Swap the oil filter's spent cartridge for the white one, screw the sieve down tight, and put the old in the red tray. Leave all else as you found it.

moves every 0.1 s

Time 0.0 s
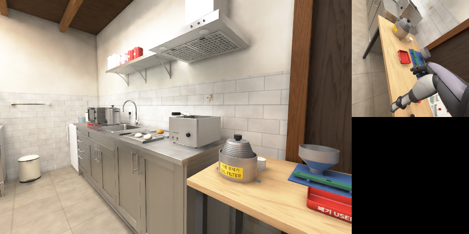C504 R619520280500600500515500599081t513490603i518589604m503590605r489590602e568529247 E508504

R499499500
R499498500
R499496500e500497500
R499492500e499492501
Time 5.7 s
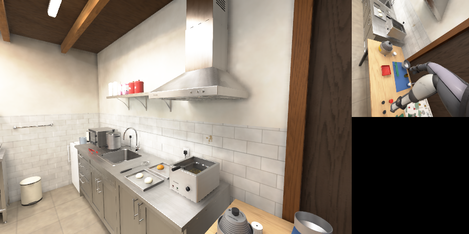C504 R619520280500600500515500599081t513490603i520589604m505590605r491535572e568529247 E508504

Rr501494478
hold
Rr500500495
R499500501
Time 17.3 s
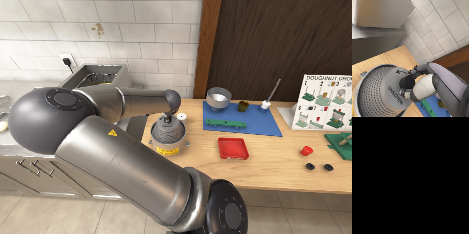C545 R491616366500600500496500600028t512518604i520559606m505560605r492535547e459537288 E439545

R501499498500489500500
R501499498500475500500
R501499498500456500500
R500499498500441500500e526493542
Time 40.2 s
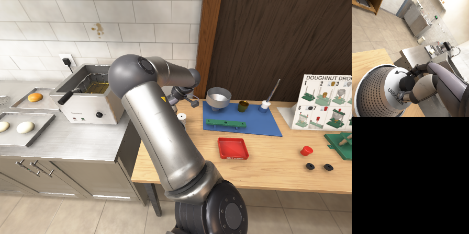C545 R490615366500600500400500492043t513511605i520567605m505567606r492534555e478538315 E439545

R500499499500574500500
R501499499500574500500t500505500i500495500m500494499
R501499499500574500500
R501499498501562500500t500505500i500495500
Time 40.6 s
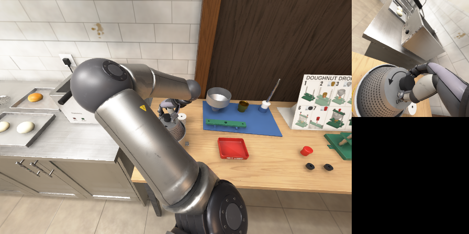C545 R490615366500600499428501569036t513514605i520564605m505563605r492534555e468535303 E439545

R500499498501540500500t500504500i500495500m500495500
Rt500504500i500495500m500498500
Rt500504500i499500500m500501500
Rt500503499i499499499m500498499
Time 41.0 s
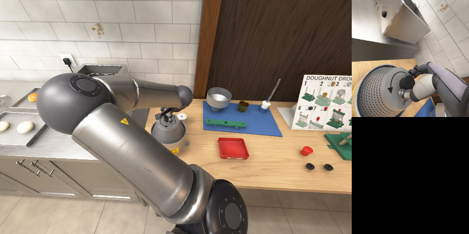C545 R491615366500600500455500590032t513517605i521560606m505562605r492534555e463536295 E439545

R501499499t500509498i499496499m500495499r500500499
R500499499500496500500t501514497i499491499m500491498r500500497
R500499499500477500500t501521494i499488497m499488496
R500499499500456500500i499488497
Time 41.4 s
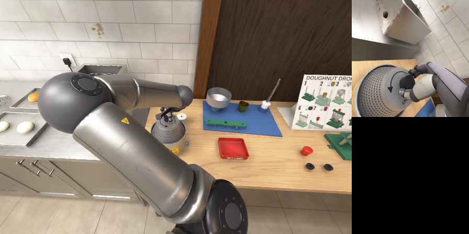C545 R491615366500600500451500587029t513519604i520560605m505561605r492534553e464536297 E439545

R501499499500438500500t501522494i499487497m500488497r500500498
R501499499500431501500t501522493i498488497r500500498
R500499499500429501500m500489497r500500498
R500499499500428501500
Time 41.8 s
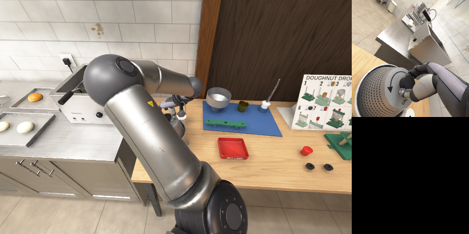C545 R490615366500600500409500542029t514519604i520559605m506560605r492534551e474535310 E439545

R500499499500428500500r500500498
R500499499500428500500
R500499499500428500500
R500499499500429500500t499523493r500501499
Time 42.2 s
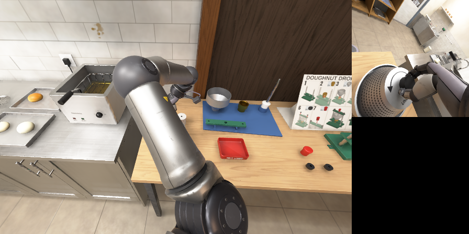C545 R490614366500600500411500454029t514518604i520559605m505560605r492534549e480540319 E439545

R500499499500429500500
R499499499500429500500
R499499499500429500500r500501499
R499499498500429500500
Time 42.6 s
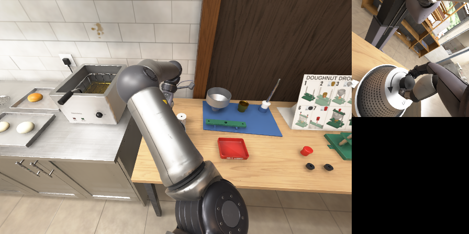C545 R491614366500600500471500404029t513519604i520559605m505560605r492535548e478547322 E439545

R499499498500429500500e479502485
R499499498500428500500e472501477
R499499498500428500500e460509466
R499499498500428500500e449520455
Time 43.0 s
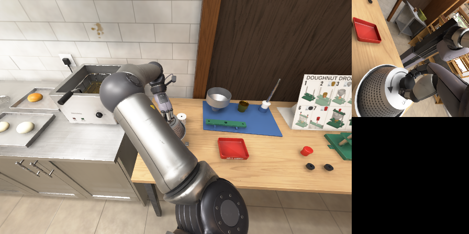C545 R491614366500600500549500413029t513518604i520559605m505560605r492536547e469548315 E439545

R499499497500428500500e447526447
R499499497500428500500
R500499497500428500500e469501444
R500499497501428500500
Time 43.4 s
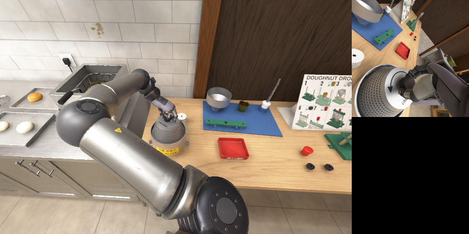C545 R491614366499600499597500475029t513519604i520559605m505560605r492536547e455553299 E439545

R500498497501428500500
R500497497501431500500
R501495497501444499500t498522493i499489497r499501500
R501493497502460499500
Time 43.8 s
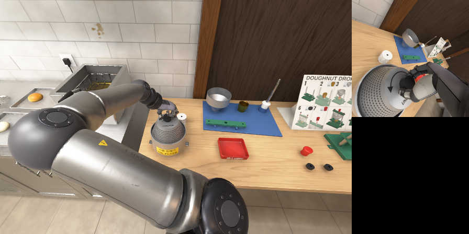C545 R490614366500600499587501549029t513519604i520559605m505560605r492536547e455543285 E439545

R501493497502478500500
hold
Rt503522494
hold
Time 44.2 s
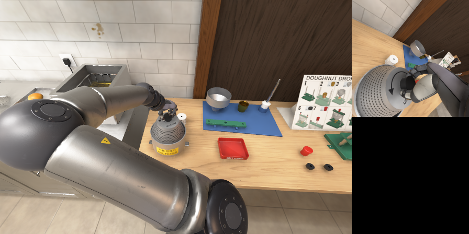C545 R490613366500600500576500565029t510519604i520559605m505561606r491537547e457538283 E439545

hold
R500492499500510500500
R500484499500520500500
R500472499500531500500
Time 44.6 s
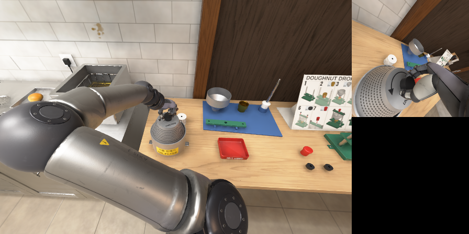C545 R491611366500600500581500559028t511519604i520558605m505561606r491537547e456540283 E439545

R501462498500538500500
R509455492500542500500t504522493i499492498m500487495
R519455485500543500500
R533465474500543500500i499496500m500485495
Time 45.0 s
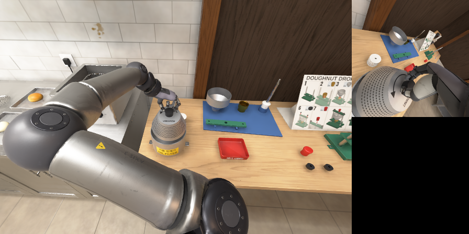C545 R493599365500600500598500518009t513531601i519551603m505555603r491537547e455543286 E439545

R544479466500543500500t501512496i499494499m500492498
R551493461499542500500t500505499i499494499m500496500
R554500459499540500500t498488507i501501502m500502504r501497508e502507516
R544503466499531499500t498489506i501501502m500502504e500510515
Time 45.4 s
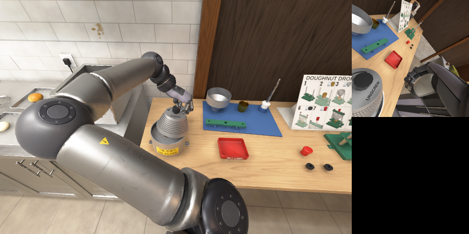C545 R508594354499600500596501471000t514539600i519548604m505547602r491536549e456543290 E439545

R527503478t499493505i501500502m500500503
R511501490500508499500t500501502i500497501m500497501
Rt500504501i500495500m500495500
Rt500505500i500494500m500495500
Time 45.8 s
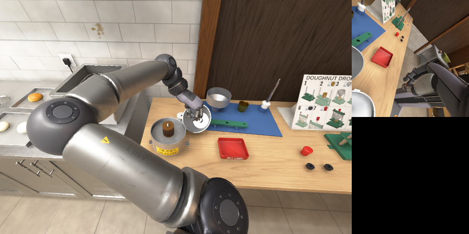C545 R515595348500600500590500456001t513533605i520547606m505546606r492534555e456545292 E439545

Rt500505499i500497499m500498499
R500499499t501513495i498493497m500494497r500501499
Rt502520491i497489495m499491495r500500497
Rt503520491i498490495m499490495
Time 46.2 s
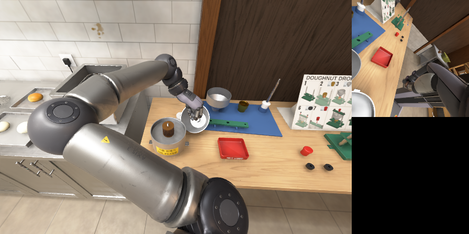C545 R515595348500600500590500456000t512537604i519541605m505543604r492534554e456545292 E439545

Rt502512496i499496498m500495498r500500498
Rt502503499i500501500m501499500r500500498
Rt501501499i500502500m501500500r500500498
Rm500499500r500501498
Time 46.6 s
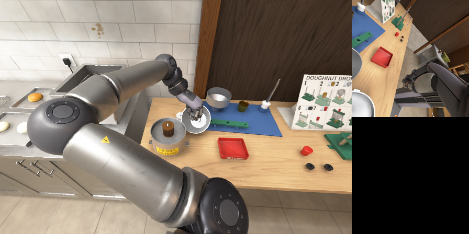C545 R515595348500600500590500456000t512538604i520542605m505543605r492534551e456545292 E439545

Rt501503499
Ri500499500
R502501504502508499500t501499500i501502501m500502500r500500501
R504503511505518498500t500487501i501511502m500512501r500499503
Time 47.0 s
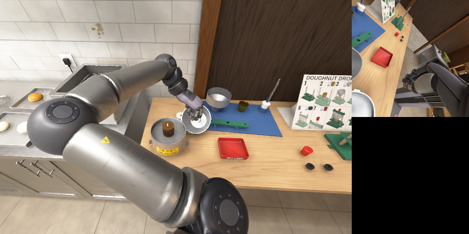C545 R515595348500600500590500456000t512538604i520543605m505544606r492535550e456545293 E439545

R507506523508528497500t501481501i501519501m500517501r500499505
R510509534509532497500t500477500i501522500m500518500
R513511544510534498500i500514499m500513499
R515513550510534498500t500492500i498507499m501507499
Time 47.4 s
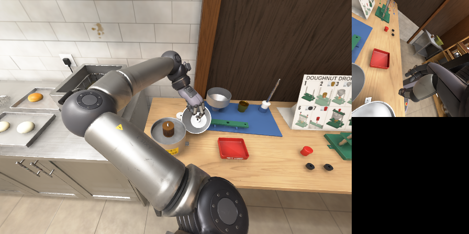C545 R518597359505600508570503428035t513516604i522564606m505563606r492534555e461550306 E439545

R516514552511534499500t500497500
R516515553512533500500
R516516552513533501500
R516519552513533502500
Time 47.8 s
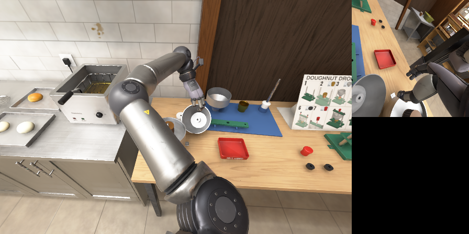C545 R523602376511598518538512408040t512513604i520566606m506566605r492534555e474555323 E439545

R516522548513533503500
R515525543514533504500
R513527534514532504500
R510527525515532505500
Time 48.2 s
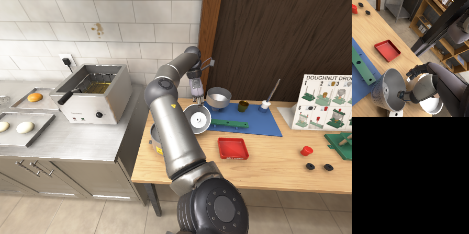C545 R527609390516595525506525403040t512513604i520566606m506566605r492534555e491561334 E439545

R507526517516532506500
R504522511516532507500
R503517506515528506500
R502512503514522504500
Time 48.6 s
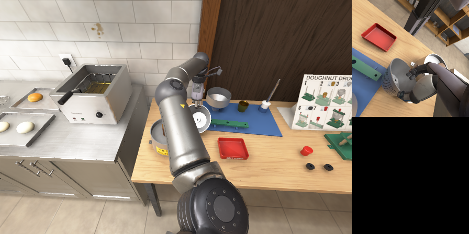C545 R530618397521591536467541415040t512513604i520566606m506566605r492534555e496563336 E439545

R501507501511514502500
hold
hold
hold
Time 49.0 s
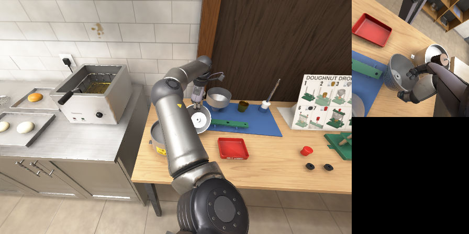C545 R531620398524588541456548424040t512513604i520566606m506566605r492534555e493562335 E439545

R500499498500500500500
hold
hold
R502507503
R504516507t500505500i500495500m500496500
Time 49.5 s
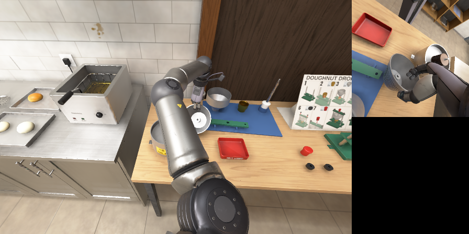C545 R531621398524588541456548424040t512513604i520566606m506566605r492534555e493562335 E439545

R506523510t500506500i500494500m500495500
R507524511i500494500m500495500
R506521509t500504500i500493500m500495500
R505515506t500504500i500493500m500495500
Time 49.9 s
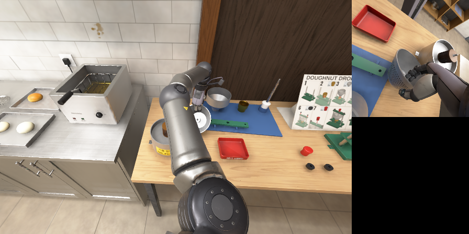C545 R533628401524588541456548424028t513519604i520559606m506560605r492534555e498567337 E439545

R503509503t500504500i500493499m500495500
Rt500504500i500493499m500495500
Rt500504500i500494500m500495500
Rt500504500m500495500
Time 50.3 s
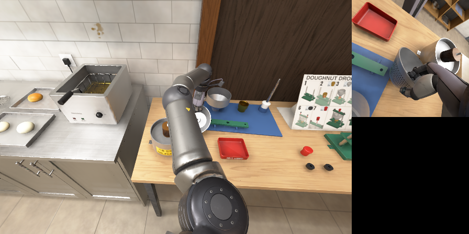C545 R534631403524588541456548424015t513524605i520550606m506553605r492534555e500569338 E439545

Rt500504500i500495500m500495500
Rt500505500i500494500m500494500
Rt500505500i500499500m500494500
Rt500505500i500500499m500494500
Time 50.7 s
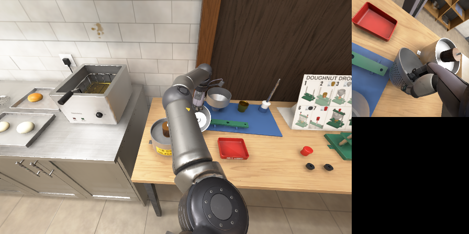C545 R534631403524588541456548424006t513528605i520546606m506547606r492534555e501569338 E439545

Rt500505500m500494500
Rt500505500m500499500
R500498499t500506498i499497499m499496497
R500494499t502517493i498491497m499491494r500500498
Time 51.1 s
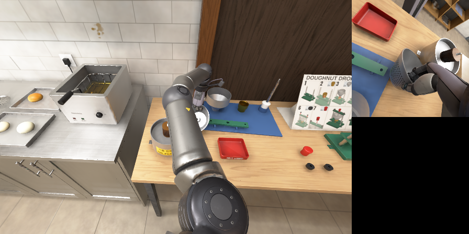C545 R534631403524588541456548424001t513533605i520546605m505545606r492534555e501569338 E439545

R500489499t503526487i497486495m498485491
R500482498t503527485i497486494m498484491r500500497
R501476498i497486494m497483491
R504472497i498486493m497483490r500500498
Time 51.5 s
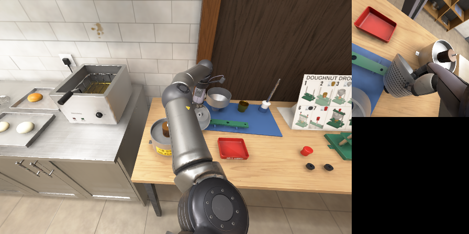C545 R534626403524588541456548424000t512535603i517545605m506545606r492534552e500567337 E439545

R507471496t504524487i500484493m497482489r500500498
R511471495i501484492r500500498
R513472495
R513476494m498484490r500500498
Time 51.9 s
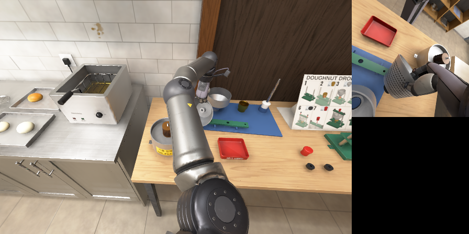C545 R537616402524588541456548424000t514535603i520545605m506544606r492534550e502563337 E439545

R512480495t502525487i497486493
R509485496
R506489497i496487494r500501499
hold
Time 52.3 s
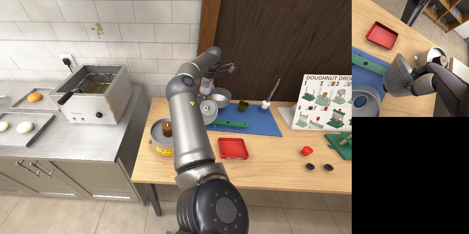C545 R540612401524588541456548424000t513535603i519545605m506544606r492534548e503560337 E439545

hold
Ri499484492r500501499
hold
hold
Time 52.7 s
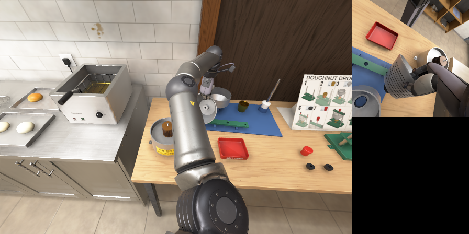C545 R540612401524588541456548424000t514535603i520545605m506544606r492536547e503560337 E439545

R505498494497503501500t501525487i497485493r499501499
R510498490495506502500
R518498484494511503500i496487494
R523498479495516504500
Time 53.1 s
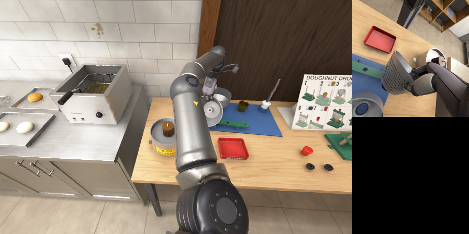C545 R544612398525590535449543425000t512534604i521544605m506545606r491536547e506560337 E439545

R529497474496520505500i495490495m497482488
R532497471496522506500i497487494
R535497468496523505500
R537498467496523504500
